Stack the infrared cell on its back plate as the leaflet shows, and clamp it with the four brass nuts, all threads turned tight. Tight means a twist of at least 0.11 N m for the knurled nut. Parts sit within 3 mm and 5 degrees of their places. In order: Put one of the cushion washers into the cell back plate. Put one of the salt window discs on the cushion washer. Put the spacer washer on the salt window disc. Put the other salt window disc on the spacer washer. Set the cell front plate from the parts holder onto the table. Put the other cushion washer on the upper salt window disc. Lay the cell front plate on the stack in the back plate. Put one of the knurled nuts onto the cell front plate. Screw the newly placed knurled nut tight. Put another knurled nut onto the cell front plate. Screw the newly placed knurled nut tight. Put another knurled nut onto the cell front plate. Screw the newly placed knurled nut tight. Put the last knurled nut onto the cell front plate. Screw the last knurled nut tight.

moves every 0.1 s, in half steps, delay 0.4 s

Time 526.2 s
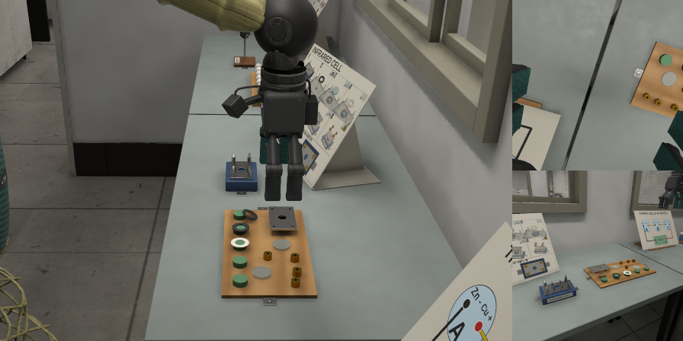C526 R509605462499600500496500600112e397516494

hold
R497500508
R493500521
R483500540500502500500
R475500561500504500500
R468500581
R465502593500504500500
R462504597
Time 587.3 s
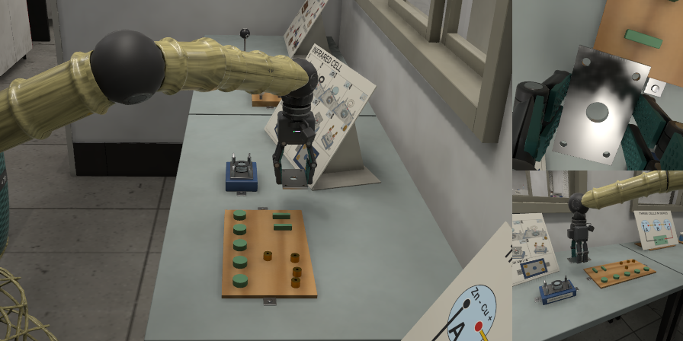C526 R521661586500600500400500498058e449572494

R439500576
R444502567
R454502554
R465504543e499502524
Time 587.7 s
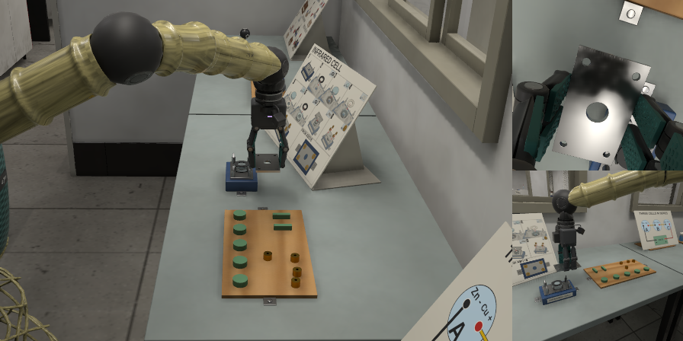C526 R506659604500600499400500498058e447567504

R475504529e502506516
R484508518e501504510
Re501502506
hold
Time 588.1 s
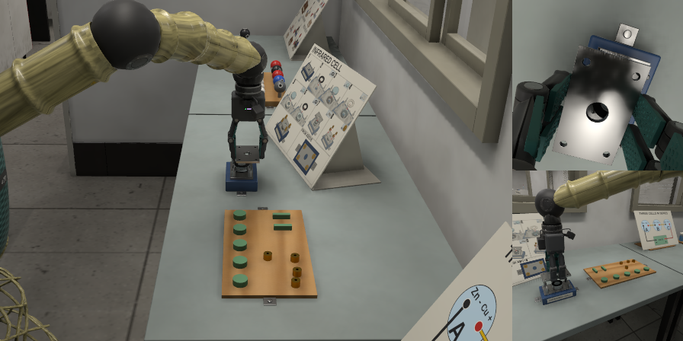C526 R495660617500600499400500498058e445564514

hold
hold
R498498484502500500500
R498498470504500498500
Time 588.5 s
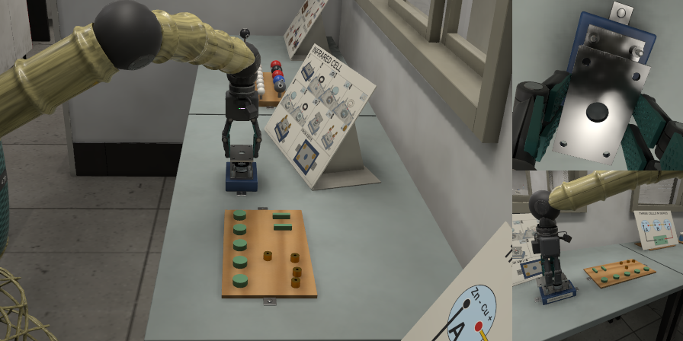C526 R492661621500600500400500498058e446565517

R499502474
R499510490
R498514500498500500500
R498514502
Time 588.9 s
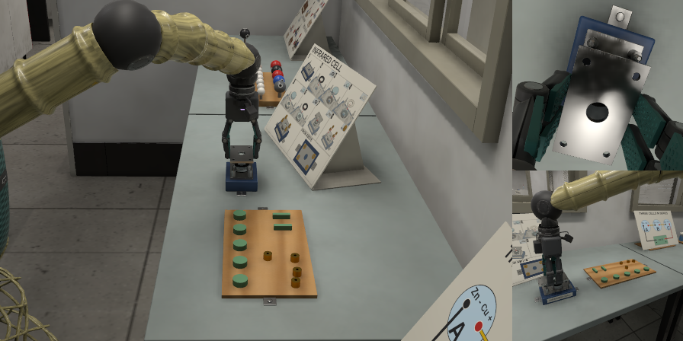C526 R492661619500600501400500498058e445564516

R500510500
R500510500
R500508500
hold
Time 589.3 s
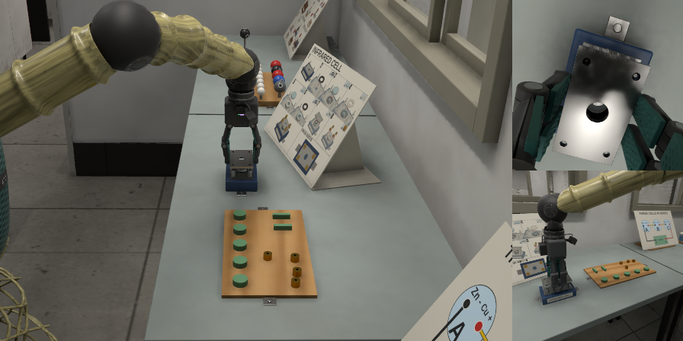C526 R492664616501600501400501498058e445564513

hold
R500502500500500500510
R500502500500500500507
hold
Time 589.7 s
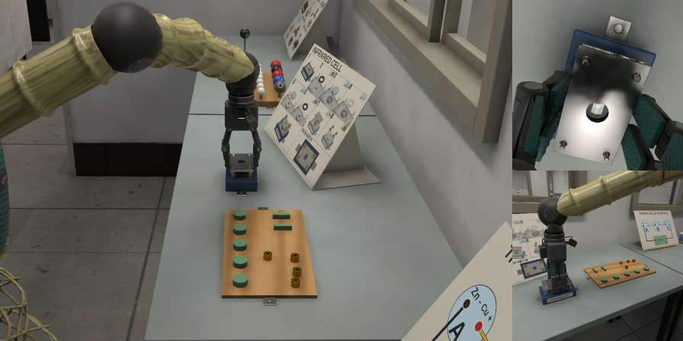C526 R492666616501600501400501498058e446565513

hold
hold
hold
R498486500
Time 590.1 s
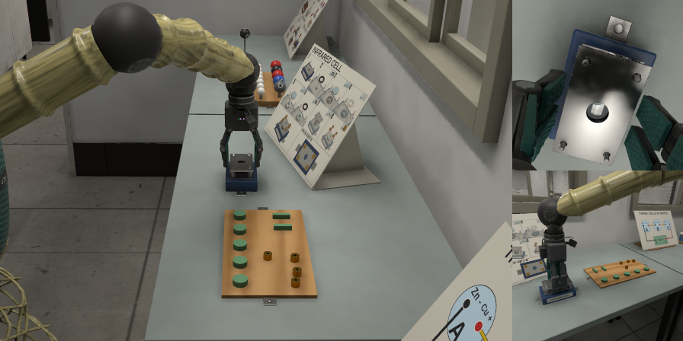C526 R492666616501600501400501498065e446565514

R499472494
R504472465500494500500
R510482432500484500461e498496432
R515492407500474500500e501504409
R518496397500468500500e498508403
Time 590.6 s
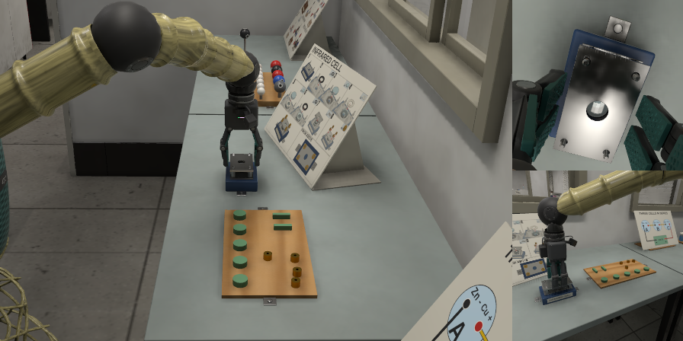C526 R492664616501600501400501498065e446564513

R517496395500466500500e494510402
R515498395498466500500e492514404
R517500393498466500500e491516406
R517500393498466500500e487516409
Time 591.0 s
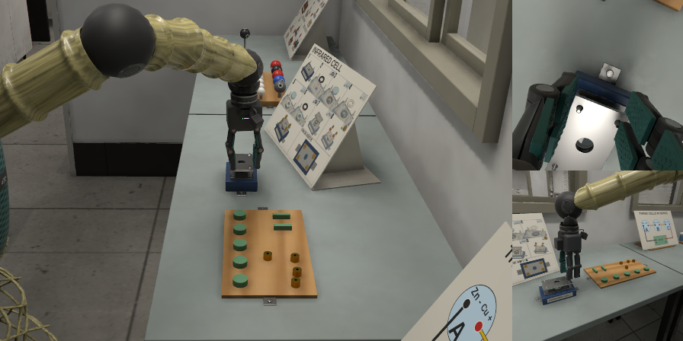C526 R494661604501600501401501487047e445563501

R515500395498466500500e483518413
R515502395498466500500e482520416
R515504395498466502500e480522418
R517504395498466500500e476522420
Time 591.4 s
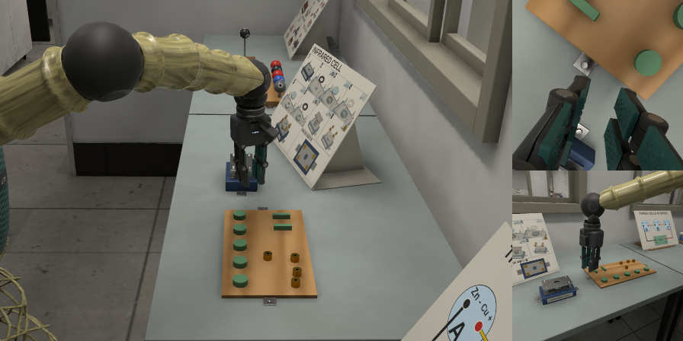C526 R498661578501600501409501459026e443566479

R515504395498464500500e474524423
R516506399498464500500e475526427
R515508409498466500500e476524436
R512510420498466500500e477522446
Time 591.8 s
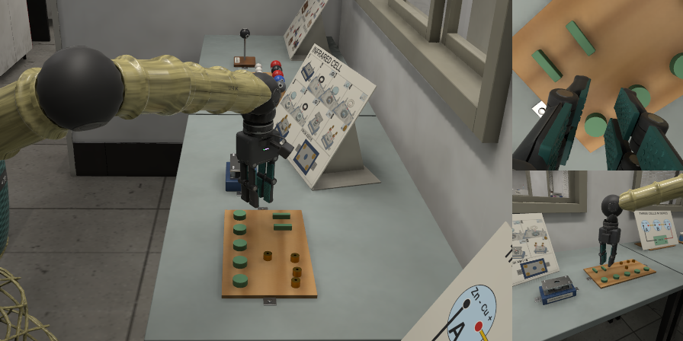C526 R502661555500600501422501437026e439570460

R510510436498466500500e483522458
R508512451498468500500
R506512467498472500500
R502510482498480498500
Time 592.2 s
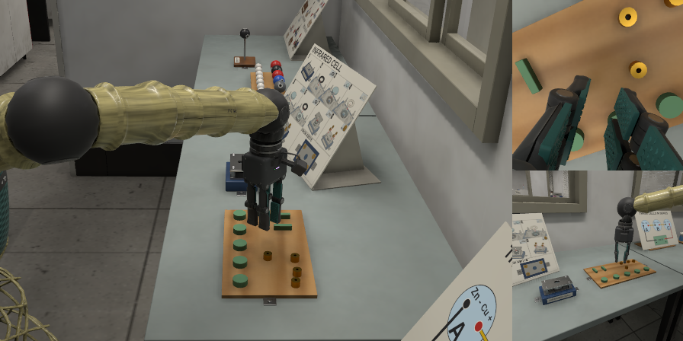C526 R505662537500600501439500421026e434575444

R499506492500490498500
R500502498
hold
hold
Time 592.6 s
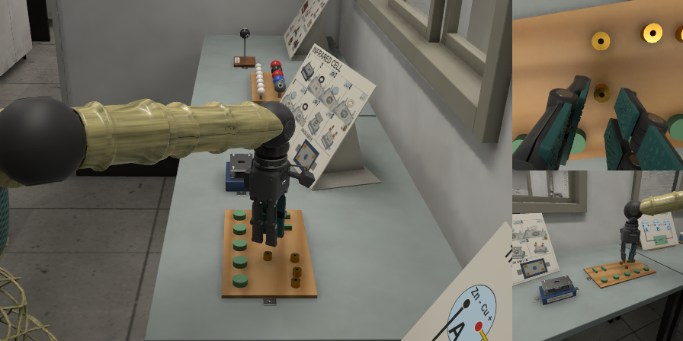C526 R507665525499600500461500408026e431580437

hold
hold
hold
R498498502
hold
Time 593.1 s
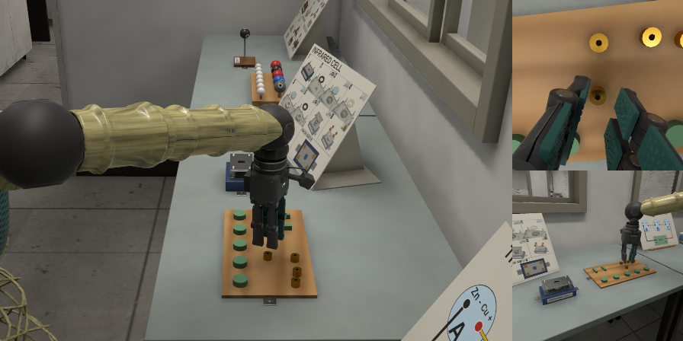C526 R507666524500600500464500407026e431580436

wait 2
R500522500
R500542500
R500542500e510520501
R500528500e508518499
R498514500500500500500
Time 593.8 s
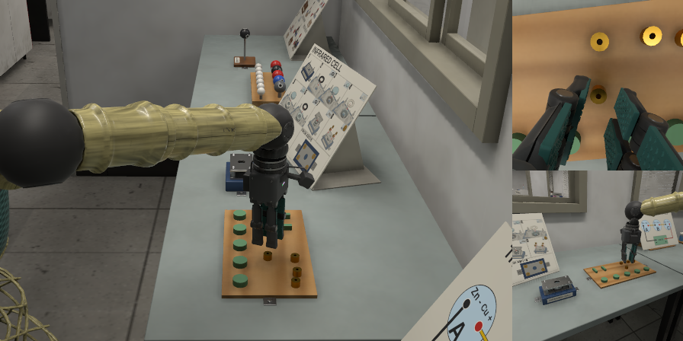C526 R507666525500600500464500407026e431580436

R498506502
hold
R500502500
R500500500500500500474
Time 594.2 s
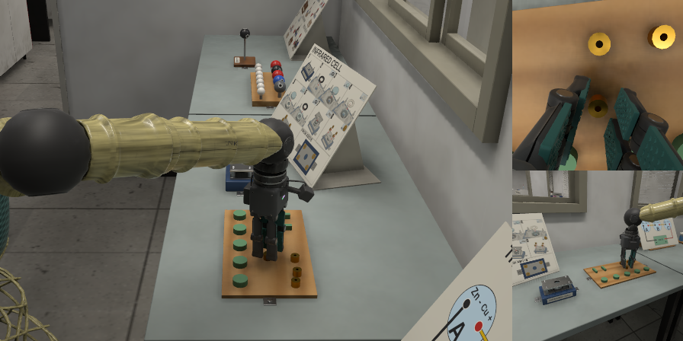C526 R507673524500600500464500407026e432583436

hold
hold
hold
hold
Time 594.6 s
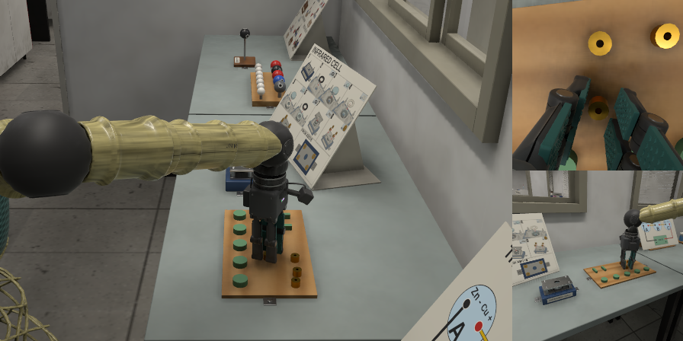C526 R507674525500600500464500407026e433584436

hold
R498484500
R499466504500498500500
R497448525500492500500
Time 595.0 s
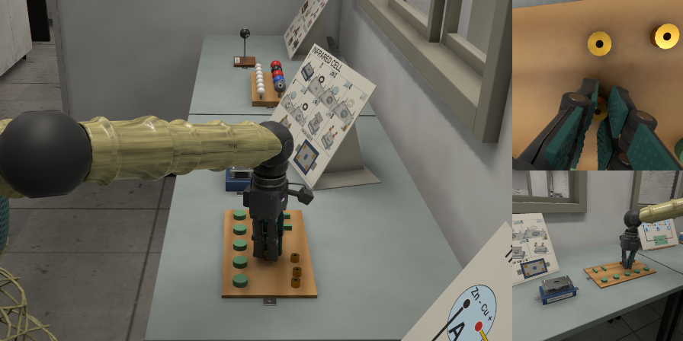C526 R507674525500600500464500407012e433584436

R494440551498484500500e510476529
R492446580498474500500e522480546
R490458600500466500500e530482561
R489472608500462500500e535488568
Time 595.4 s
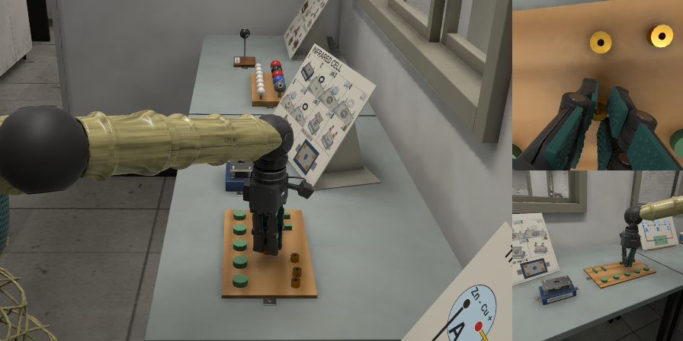C526 R507670525500600500465500406012e432582436

R488480612500462500500e535492572
R488486612500462500500e536494576
R488488612502462500500e534498578
R488490612502462500500e532500579
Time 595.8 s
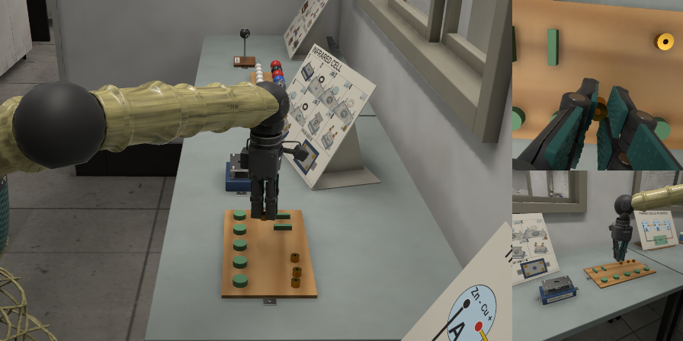C526 R505660540500600500481500402012e436577445

R488492612502462500500e532506583
R488496612500462500500e531508585
R487500610500462500500e527510585
R488500600500462498500e522510578
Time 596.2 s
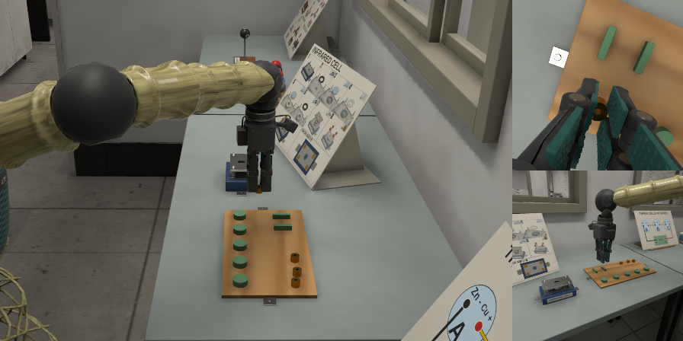C526 R502656567500600500513500401012e443576462

R489502588502462498500e518514568
R493504571502462500500e515516557
R495506557502464500500e514516545
R497508541500470500500e510514531
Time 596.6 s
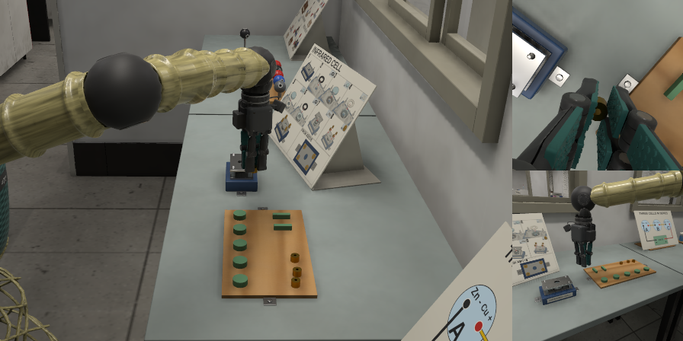C526 R499656591499600499541500409012e450577481

R495508525500478500500e506512519
R497504510
R498500502502496500500
hold
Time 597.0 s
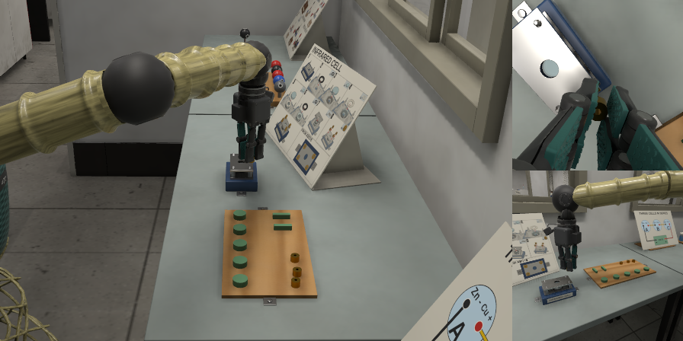C526 R498656604500600500562500422012e453580494

hold
R500508500
R498516500
R498518500
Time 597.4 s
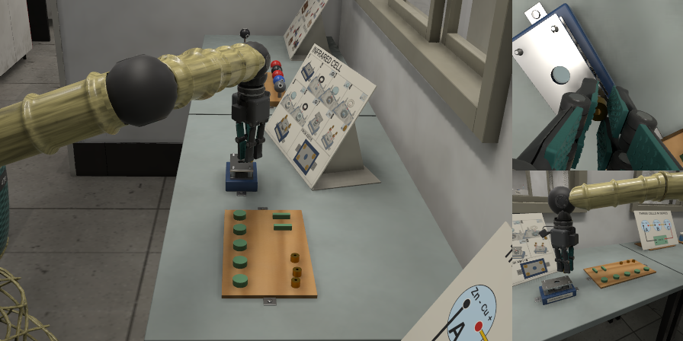C526 R497657607500600500570500429012e454582496

R500514500
R500510500
R500506500
R498506500
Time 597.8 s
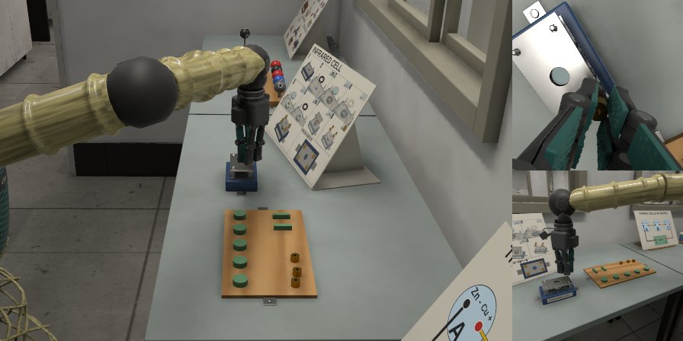C526 R497659607500600500570500429012e454583496

hold
hold
R498502500498512500500
R498500500498528500500
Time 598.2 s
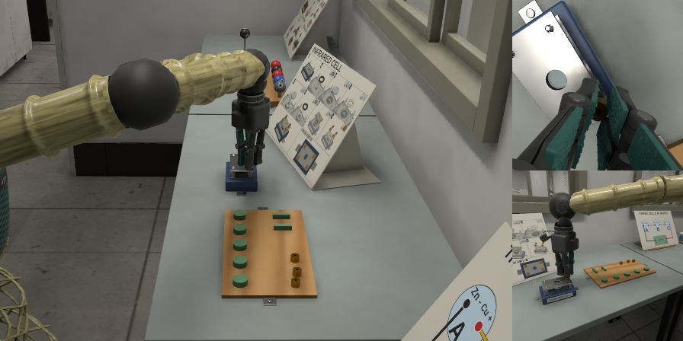C526 R497662607500600500570500429012e454584496

R498500500500560500500e497488506
R498500500500592500500
R498498500500608502500e488466514
R498498500500610502500
R498498500500610500500e484462516
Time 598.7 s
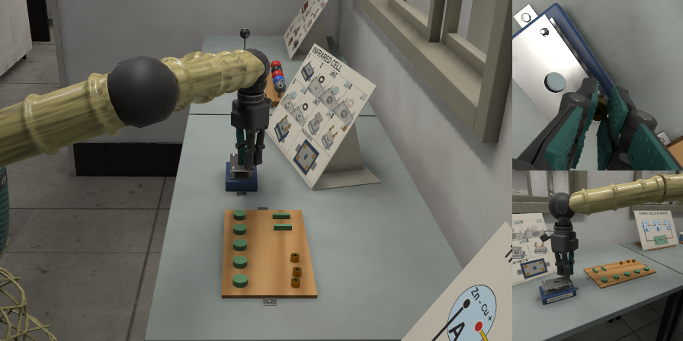C526 R497662607500600500563500422012e454582497

R498498500500608500500
R498498502500608500500e482462520
R498498502500610500500
R498498502500610502500
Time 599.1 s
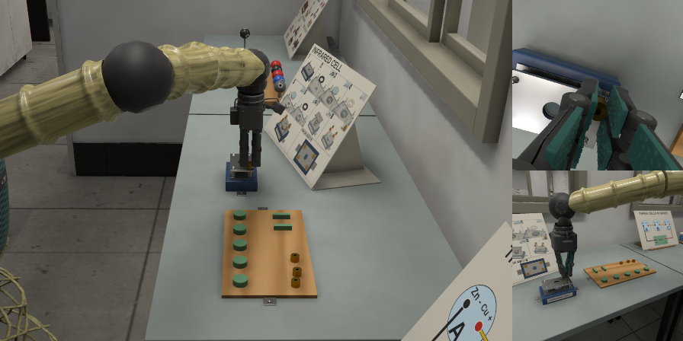C526 R497662607500600500494500400012e451576499

R498498502500602502500e479462525
R498498502500572500500
R498498502500538500510
R498498502500514500508
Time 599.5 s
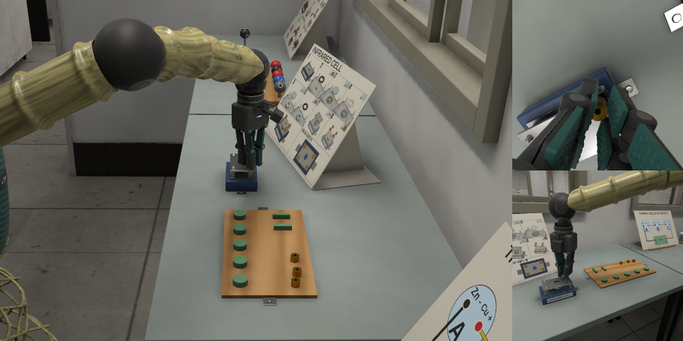C526 R497662607500600500431500428012e448568504

hold
hold
hold
hold
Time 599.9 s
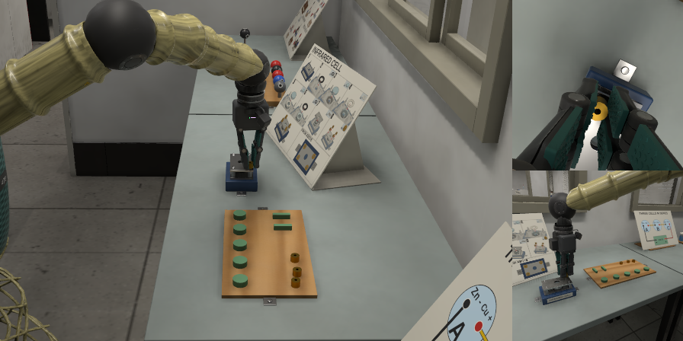C526 R497662607500600500401500483013e444562508

R502500484
R504502469
R504502467
R503500477e501504478
R502498502
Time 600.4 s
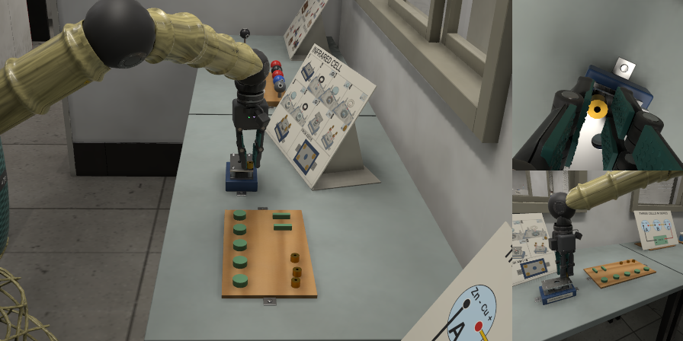C526 R497662607500600500401500486020e444561508

R503500522
R499500544
R494500553
R492500549
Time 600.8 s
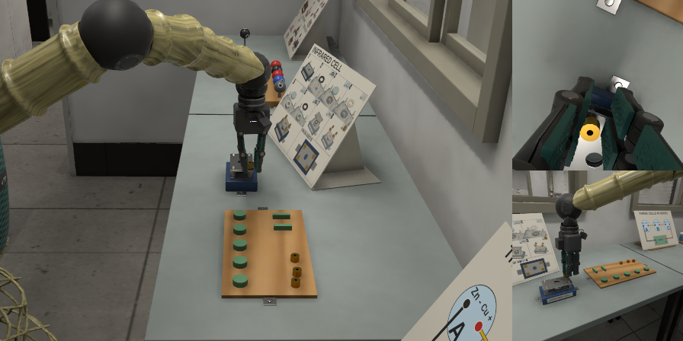C526 R498662601500600500401500486020e444561503

R490500533
R493500507
R496500480e501498474
R501500456
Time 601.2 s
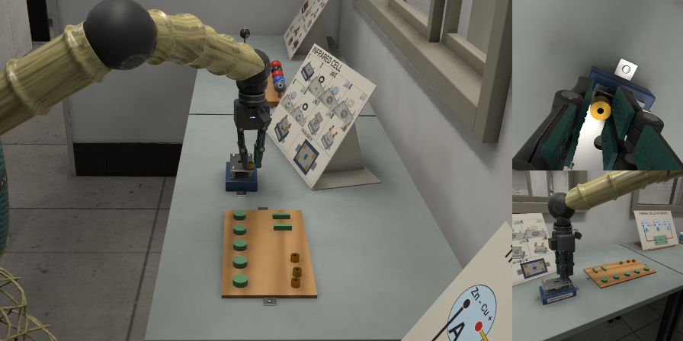C526 R498662609500600500401499486021e444562510

R503500445
R506500451
R508500467
R505500493
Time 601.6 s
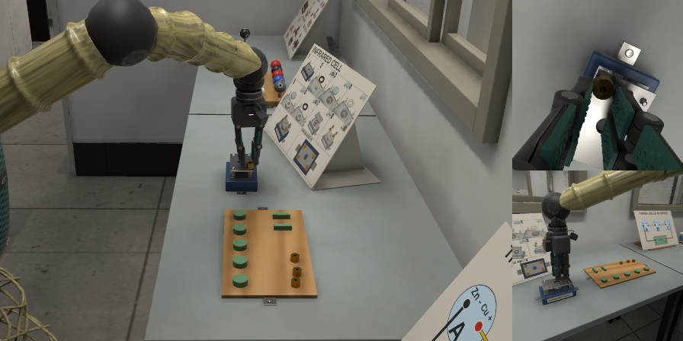C526 R496662612500600500401500486020e444562511

R502498520
R499498544e506512534
R495500555
R492500547
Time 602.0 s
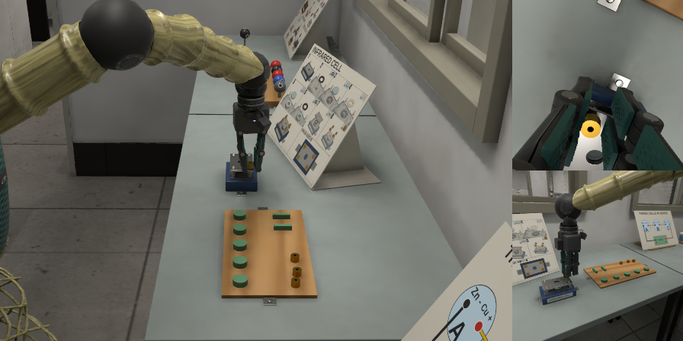C526 R498662602500600500401500486020e444561503

R490500533
R493500507
R496500480
R501500456
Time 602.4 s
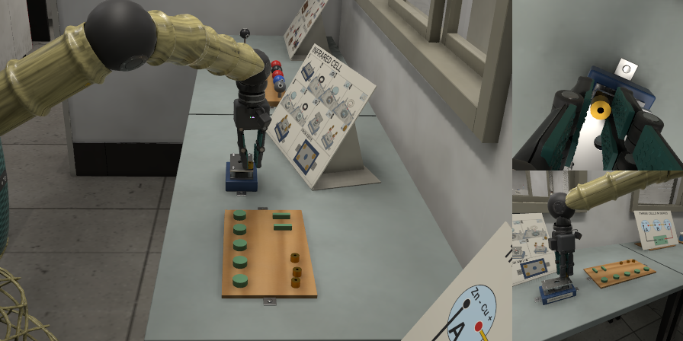C526 R498662609500600500401500486021e445563510

R503500445
R506498451e501500456
R508498465
R505500493
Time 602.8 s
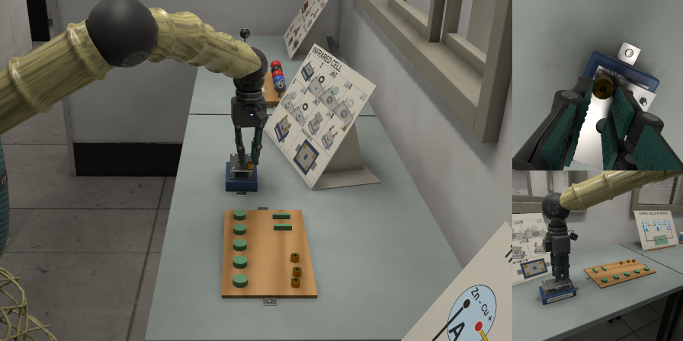C526 R496662612500600500401500486020e444562511

R502500520
R499500544
R494500553
R492500549
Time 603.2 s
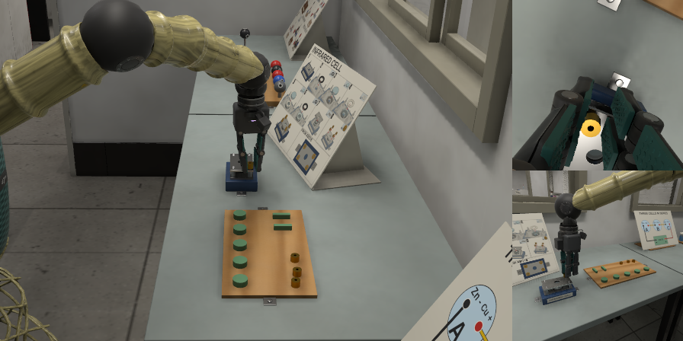C526 R498662602500600500401500486020e444561503

R490500535
R493500505
R495498478e499498474
R501498456
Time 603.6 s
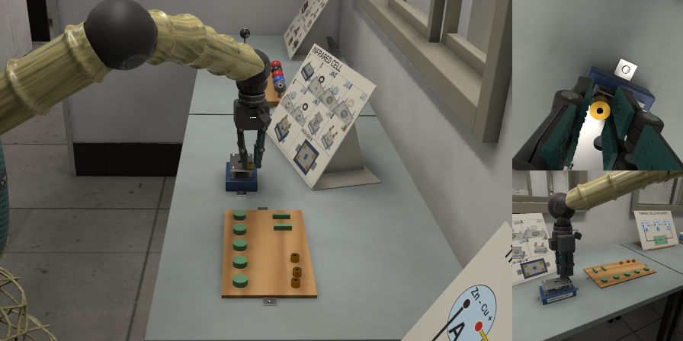C526 R498662609499600500401499486021e445562510

R503498445
R504498451
R508498465
R505500491
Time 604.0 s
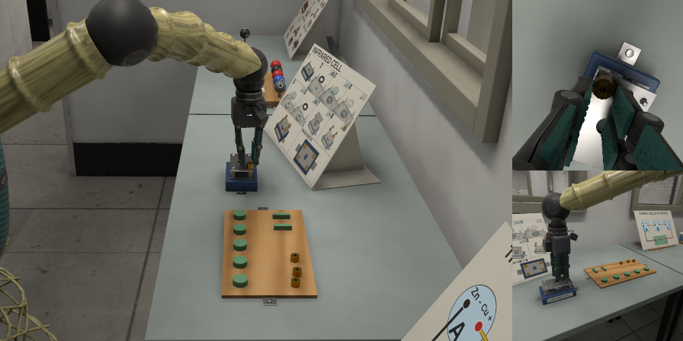C526 R496662611500600500401500486021e444562511

R504500520
R499500544e508512535
R495500555
R492500547
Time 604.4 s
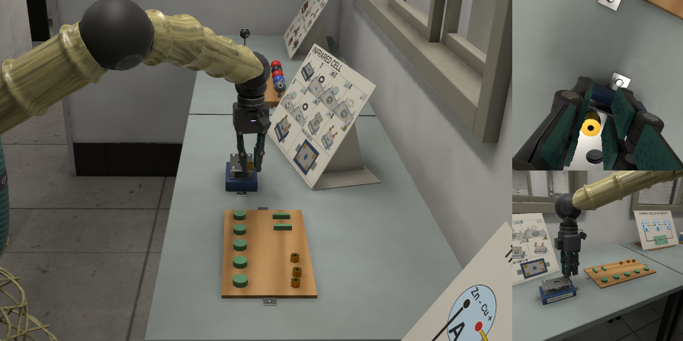C526 R498662603500600500401500486020e444561503

R490500533
R493500507
R495500478
R501500456
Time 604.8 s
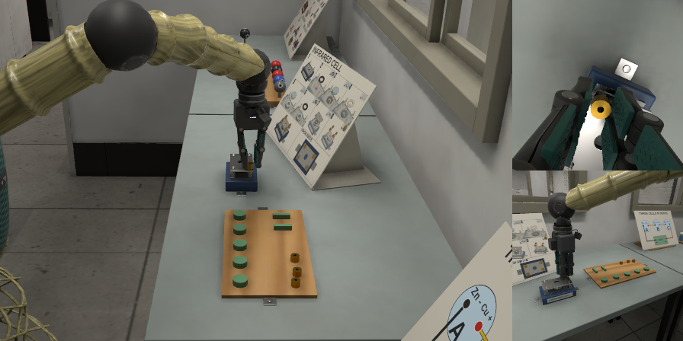C526 R498662609500600500401500486021e445563510

R503500445
R506498451e499500456
R508498465
R507500491
